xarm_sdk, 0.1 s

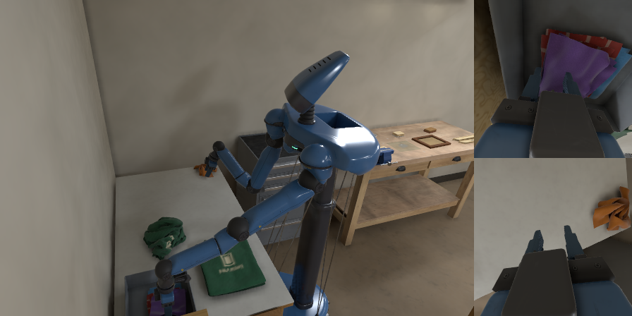R 405 -521 172, 29 -26 -92, -12 -96 24, 44. L 715 327 56, 3 1 -100, 8 -100 -1, 45. Base. Camera 672 1170 1206, -23 -85 -48, -97 25 3
right.set_servo_cartesian([405.2, -520.6, 171.9, 165.7, -17.9, -2.6])
right.set_gripper_position(399)
left.set_servo_cartesian([714.7, 326.6, 56.2, -179.7, -2.0, 4.4])
left.set_gripper_position(409)
base.move(0.0, 0.0, 0.0)

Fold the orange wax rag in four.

left.set_servo_cartesian([715.0, 328.8, 69.8, -179.7, -2.0, 4.4])
